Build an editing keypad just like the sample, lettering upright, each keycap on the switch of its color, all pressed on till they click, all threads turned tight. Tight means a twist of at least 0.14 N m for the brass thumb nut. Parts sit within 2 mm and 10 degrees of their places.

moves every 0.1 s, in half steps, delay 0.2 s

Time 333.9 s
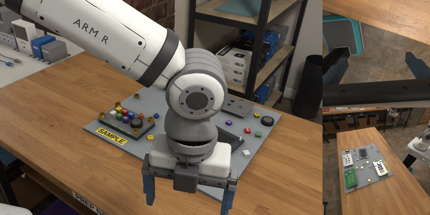C534 R509605331499600500597500476110e428502336

hold
R488502525500492500500
R469506563500482500500
R455508595500472500500
R448508607500468500500
R448510607500468500500
R448510607500468500500
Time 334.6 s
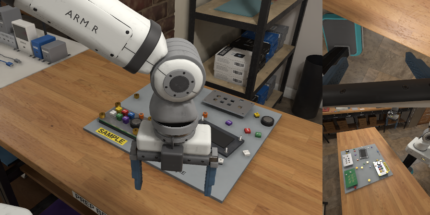C534 R501607348500600499600500493110e422500340

R449510609503468500500
R449510609503466500500
R448510607501466502500
R447508608501468502500
R448508610501468502500
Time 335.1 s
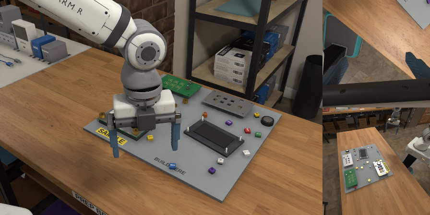C534 R490609372500600499598500519110e417500344

R448510610503468500500
R448510610503468500500
R449510609503468500500
R449510609500466500500
R448510610500466500500
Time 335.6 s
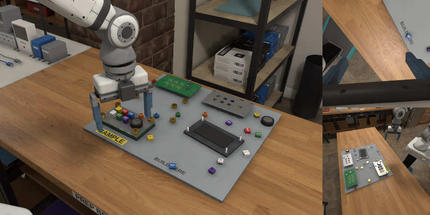C534 R476611400500600499589501546110e417500351

R450510606501468502500
R454508598501472502500
R464506577503478500500
R475504554503484500500
R486504529
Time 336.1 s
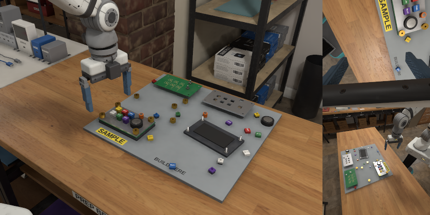C534 R464614426500600498573501568110e419503363

R496502512501496502500
R500500503
hold
hold
B500500498
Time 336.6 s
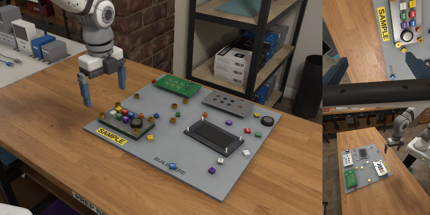C534 R462614431499600500569501572110e419504367

B500500491
B500500481
B500500468
R502500499 B500500455
B500499443
R502500499 B500499432
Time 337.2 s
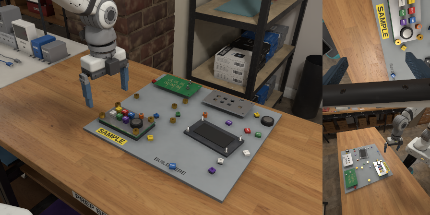C534 R465614429499600500572501570110e421504366

B500499420
R502500499 B500498409
R502500499500502500500 B501497401
R502500499 B500496394
B501495388
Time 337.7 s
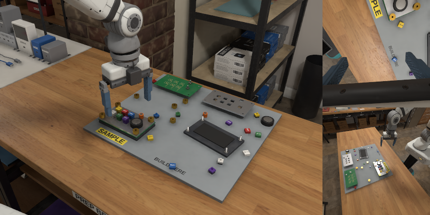C534 R481614417499600500582501558110e426504362

B501494383
B500493378
R499500498 B499492377
B501488381
B501488384
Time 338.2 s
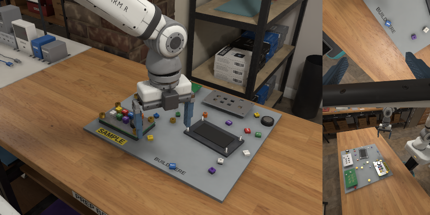C534 R503615390499600500595501532110e435504353

B498490383
B500485391
B503480405
B500484412
R489494505 B501483415
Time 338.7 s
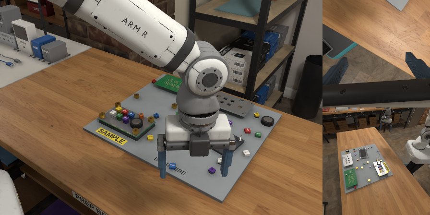C534 R516614354500600500600500500110e441504341

B504478431
B503479439
B502480446
R492494506499498498500 B503478460
B503476473
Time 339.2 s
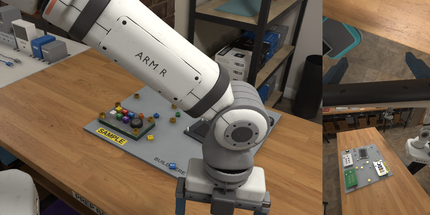C534 R521615325499600500597501476110e444504330

B502477482
R493496505 B504476494
B507476512
R504502502 B511476531
B515477552
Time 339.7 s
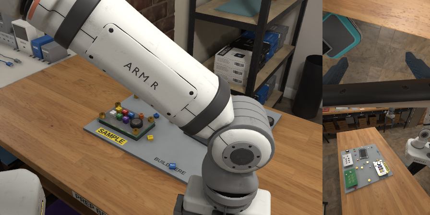C534 R521614318500600500595500470110e445504328

B519478576
R501500502 B523479596
R501500504 B527481613
B529482627
R498500501500498500500 B530484635
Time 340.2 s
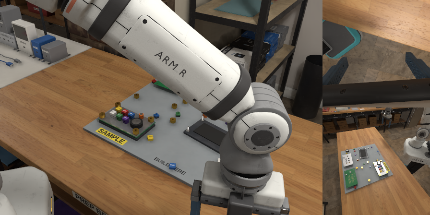C534 R529614329500600500597500477110e452504333

B532488640
B531490644
B530491644
B529495633
B528498622
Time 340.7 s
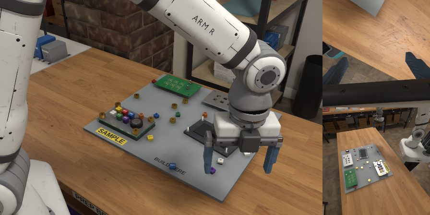C534 R538615366499600500600501503110e462504350

B524498611
B518499594
B514502569
B507504545
R500500497500502500500
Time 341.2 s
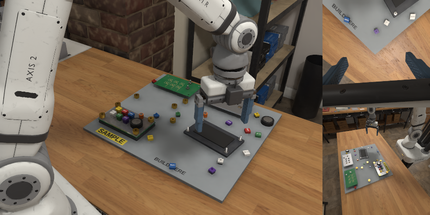C534 R535614400499600500596501529110e466504366

R501498492
hold
hold
R500500497
hold
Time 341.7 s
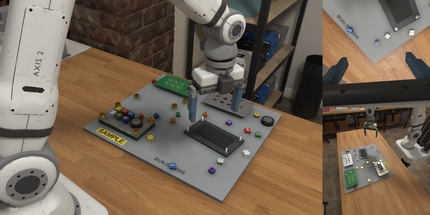C534 R533614409499600500594501535110e466504370

hold
hold
hold
R493510542500494500500 B500500500
R487522585500488500500
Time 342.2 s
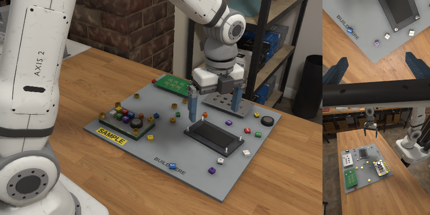C534 R533615409499600500594501535110e466504370

R483530612500482500500
R482528613500482500500
R480526611500482500500
R483528615500484500500
R483530615503484500500
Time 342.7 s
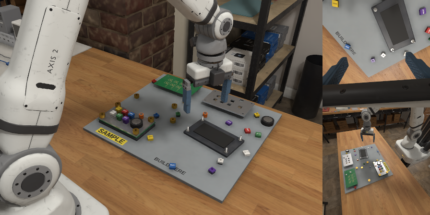C534 R530620428500600499590501545110e470509381

R483530615503482500500
R482528613502482499500
R481528616502482499500
R482528613501482502500
R482528613501484502500
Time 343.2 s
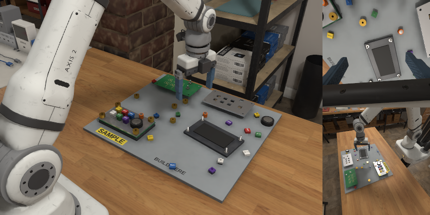C534 R526627458500600499582501558110e475518399

R482530613502484499500
R483530615502482499500
R483528615502482499500
R484528614500482500500
R482528613502484499500
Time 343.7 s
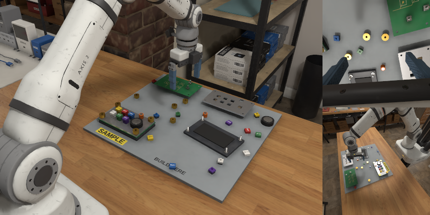C534 R521634487500600499572501569110e476534418

R483530608503484500500
R485536586503486500500
R491540560500490500500
R497528531
hold
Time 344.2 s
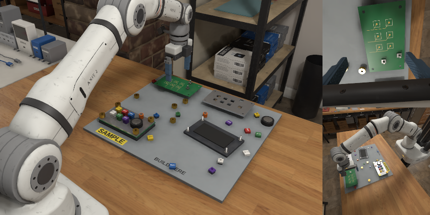C534 R517642514500600499561501579110e476559435

R500498500503500500500
hold
hold
R506504501
R510508500
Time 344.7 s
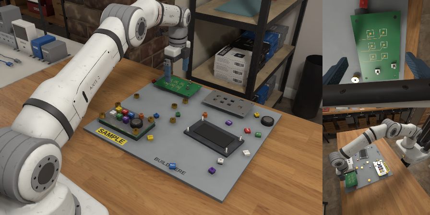C534 R516646518500600499560501580110e477566438

R508520501
R503528500
R500534500
R500534500
R500530500
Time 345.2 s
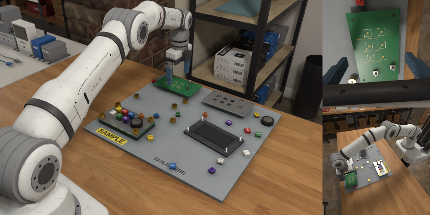C534 R518650519499600499560501580110e477569438

R500522500
R499514498
R500508500
R500504500
hold
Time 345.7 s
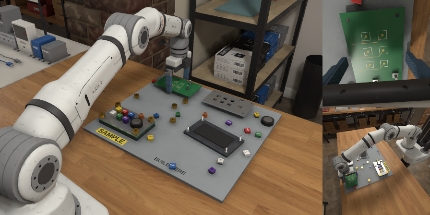C534 R518656518500600499560501580110e478572439

hold
R500498500500500500478
hold
hold
hold
hold
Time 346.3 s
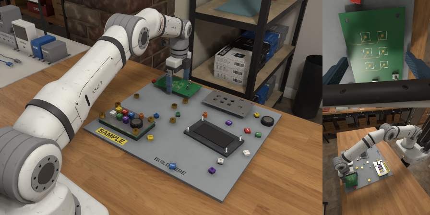C534 R518657519500600499560501580106e478572439

hold
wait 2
R499488498
R501476494
R513462474
R526458447500502500500
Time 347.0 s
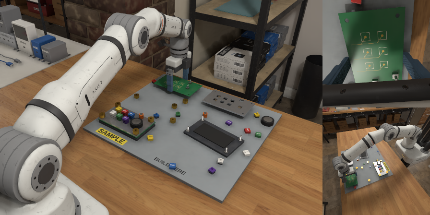C534 R518656519499600499560501580099e478572439

R538466422500504500500
R545482407500506500500
R549494402500506500500
R549494400500506500500
R548492401
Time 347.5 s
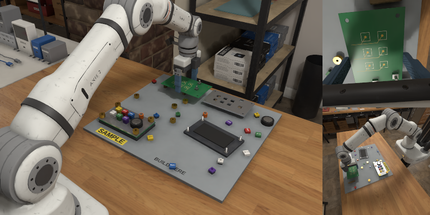C534 R526649502500600500562500578099e481555430

R548492401497504500500
R550494401497506500500
R550494401499506498500
R548494401500506500500
R548494401500506500500
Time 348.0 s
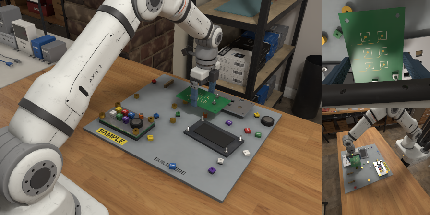C534 R540647474500600500566500575099e488539414

R549494402498506501500
R548496405
R536510423499504498500
R526520447
R512518475
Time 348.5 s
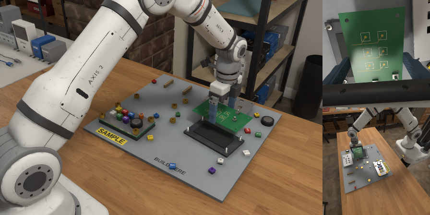C534 R551647451499600500569501573099e493534404

hold
R499500498
hold
R496498498
R474500487
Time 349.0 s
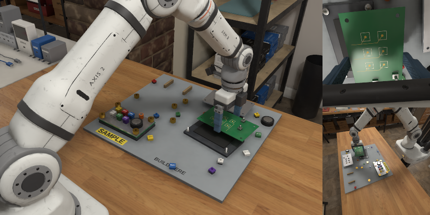C534 R553650446500600499569500572099e495534401

R451504476
R444510473
R455514478
R475516486
R491512494
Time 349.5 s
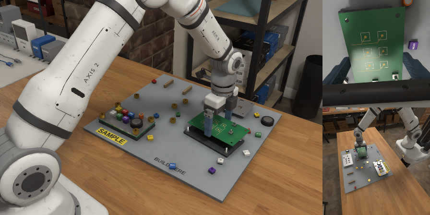C534 R544651442500600500569500572099e492530399

R499510498
R500508500
R500508500
R500508500500500500500
R500510500
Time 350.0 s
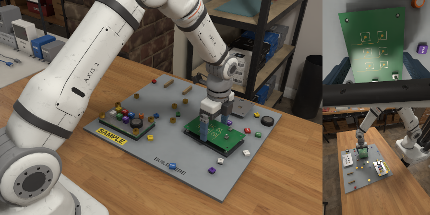C534 R542654441500600499570501572099e491529399

R500512500
R500512500
R500510500
hold
hold
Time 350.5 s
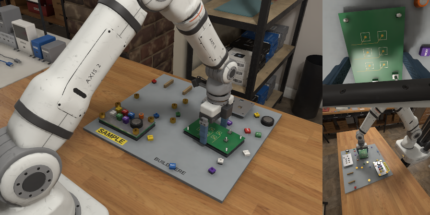C534 R542657441500600499569501572099e492531400

R499502498500500500510
hold
hold
hold
hold
R500498500
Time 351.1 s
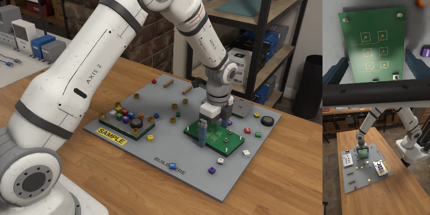C534 R542658441500600499569501572109e493531401

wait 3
R500472500
R503448505
R515444531500498500500
R528460564500494500500
R539478590500492500500
R543486599500492500500
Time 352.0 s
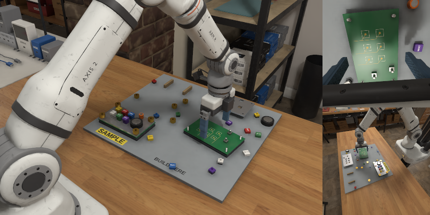C534 R544649445500600499569501573109e491530401

R544488601500492500500
R546490604500490500500
R546490604502490499500
R543494599502492499500
R535504581502494499500
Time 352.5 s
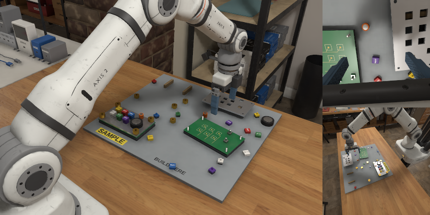C534 R554645468499600499564501577109e495543411

R526518558502496499500
R513516530
R504506509502498499500
hold
hold
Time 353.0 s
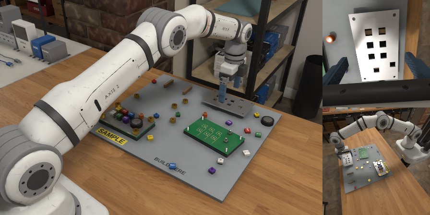C534 R562647486500600499560501580109e500564421

R502524499
R502544499
R500546497
R499528498
R499514498
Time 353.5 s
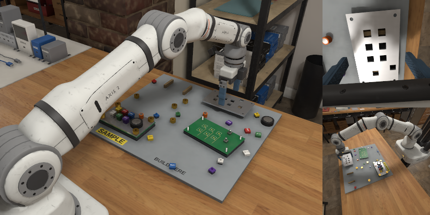C534 R562653486500600499559501581109e501567422

R500508500
hold
hold
R499498498500500500475
hold
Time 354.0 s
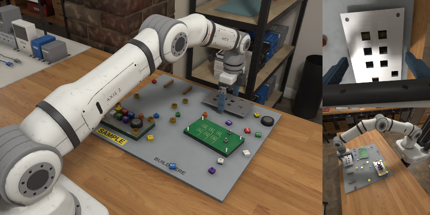C534 R562656486500600499559500581109e501568422

hold
hold
hold
hold
hold
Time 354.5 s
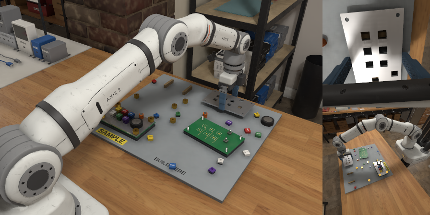C534 R562656485500600499559500581096e501568422

hold
R500494500
R499486498
R495464482500502500500
R490448458500504500500
R486452432500506500500
R480472412500508500500
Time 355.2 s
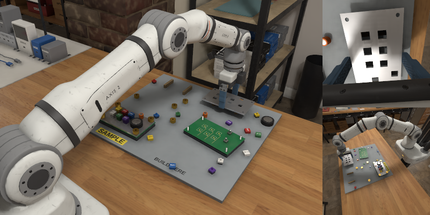C534 R561652483500600499560501580096e500565421

R477488401498510501500
R478490398498510501500
R479490400498510501500
R481492406500510500500
R482504425500508500500
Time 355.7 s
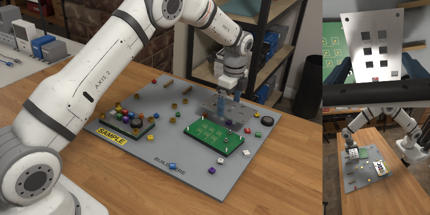C534 R556646460500600499566500575096e497542409

R487516450
R494516475498502501500
hold
R499500498
hold
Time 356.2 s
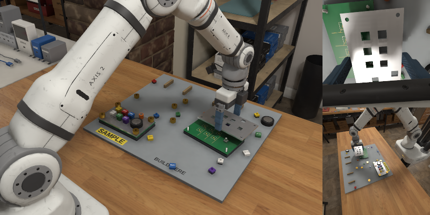C534 R553649446500600499569501572096e495533400

R494500499
R474500487
R450502474
R443508471
R453516479
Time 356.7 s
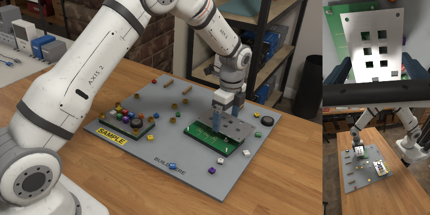C534 R550649445500600499569501572096e494532400

R475516488
R491512494
R499508498
R500508500
R500508500
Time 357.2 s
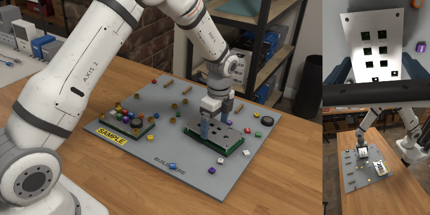C534 R542652441500600499569501572096e491528399

R499508498
R499508498
R499508498
R499508498
R499508498
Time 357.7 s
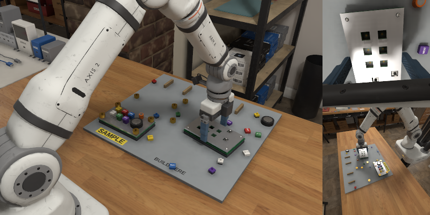C534 R542655441500600499569501572096e491530399

hold
hold
R500504500500500500510
R500504500500500500509
hold
hold
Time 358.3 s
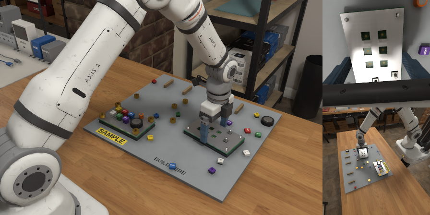C534 R542656441500600499569500572097e492530400

hold
hold
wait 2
R499476498
R495456503500498500460
R477454531500490500460
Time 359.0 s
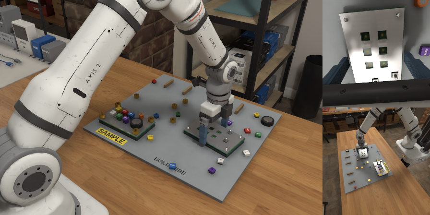C534 R542657441500600499569501572105e492531400

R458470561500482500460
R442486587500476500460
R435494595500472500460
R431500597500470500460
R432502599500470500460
